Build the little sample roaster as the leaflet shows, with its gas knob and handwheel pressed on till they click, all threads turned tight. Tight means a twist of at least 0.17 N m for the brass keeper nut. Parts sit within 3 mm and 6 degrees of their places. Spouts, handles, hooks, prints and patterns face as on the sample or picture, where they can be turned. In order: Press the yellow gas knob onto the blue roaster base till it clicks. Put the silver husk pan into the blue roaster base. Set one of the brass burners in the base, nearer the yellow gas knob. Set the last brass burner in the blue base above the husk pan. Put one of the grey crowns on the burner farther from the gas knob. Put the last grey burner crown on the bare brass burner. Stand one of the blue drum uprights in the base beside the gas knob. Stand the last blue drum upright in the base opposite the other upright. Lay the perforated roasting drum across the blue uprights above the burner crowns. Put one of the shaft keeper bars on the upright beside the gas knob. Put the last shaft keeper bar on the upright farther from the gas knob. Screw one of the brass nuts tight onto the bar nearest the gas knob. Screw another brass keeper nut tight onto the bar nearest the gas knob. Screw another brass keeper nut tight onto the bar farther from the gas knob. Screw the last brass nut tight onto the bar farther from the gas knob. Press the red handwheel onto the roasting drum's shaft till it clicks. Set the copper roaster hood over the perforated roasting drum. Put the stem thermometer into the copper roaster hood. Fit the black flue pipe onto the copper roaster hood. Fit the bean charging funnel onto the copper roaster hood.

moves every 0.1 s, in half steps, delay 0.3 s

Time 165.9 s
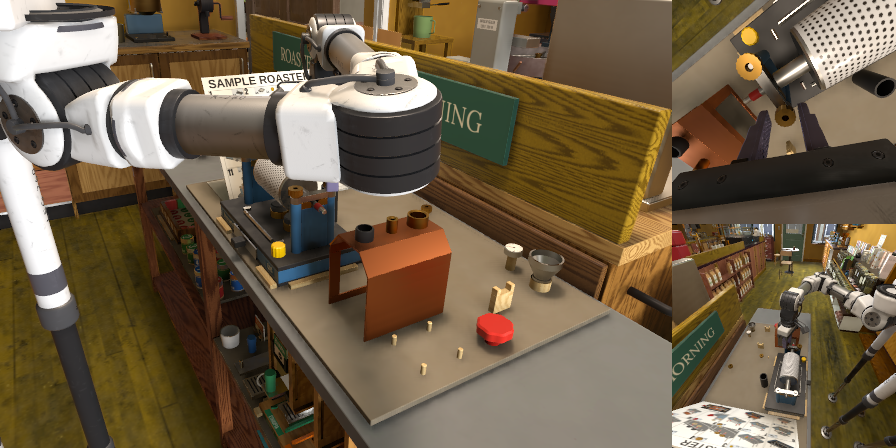C527 R502583445500600501482499598034e515533355

R500500500501380498486
R500500500500420500500
R500500500500466500500
hold
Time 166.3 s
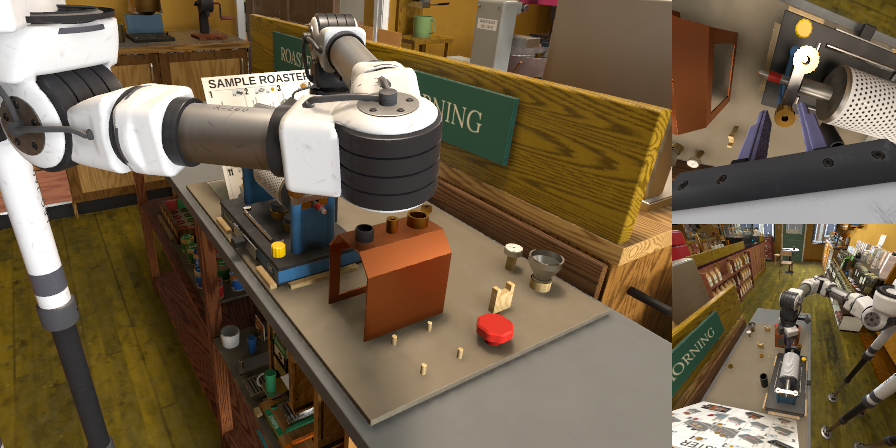C527 R502583445500600501408500540034e515537356

hold
hold
R500500500500500500495
hold
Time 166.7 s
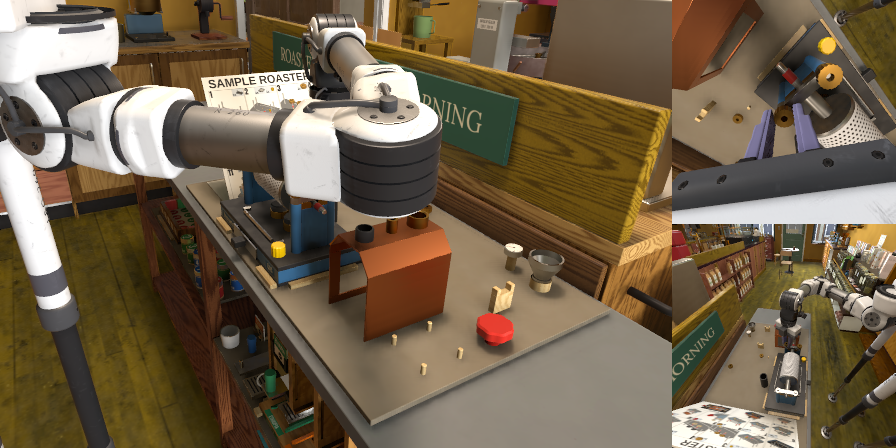C527 R502583445500600501400500505023e515538356

hold
R500500500500548500500
R500500500500598500500
R500500500499626502500
R500500500499626502500e500492500
R500500500499626502500
R502500501500628500500
